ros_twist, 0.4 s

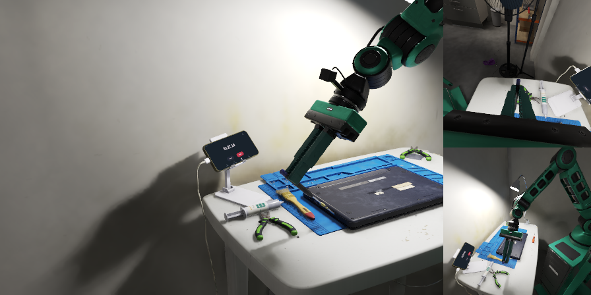R 337 565 134, -49 50 -72, 72 70 0, 9. Camera -418 359 460, 86 41 -31, 41 -91 -8

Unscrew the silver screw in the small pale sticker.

twist: {linear: {x: 0.049, y: -0.049, z: 0.052}, angular: {x: -0.40, y: -0.41, z: 0.02}}
gripper: {position: 0.009}
